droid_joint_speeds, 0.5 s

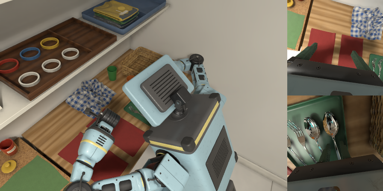R joints 133 62 -99 130 93 -86 68, 405 -257 830, -1 0 -100, 0 -100 0, 30. L joints 150 57 -90 132 82 -88 74, 481 227 1003, 56 0 -83, 0 -100 0, 110. Torso joints 299. Base. Camera 11 573 1867, 33 -58 -74, -83 -56 7

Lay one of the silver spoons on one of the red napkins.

[-0.04, 0.00, -0.02, 0.00, -0.04, 0.03, 0.01, 0.73, 0.00, 0.00, 0.00, 0.00, 0.00, 0.00, 0.00, 0.00, 0.000, 0.000, 0.000, 0.000]
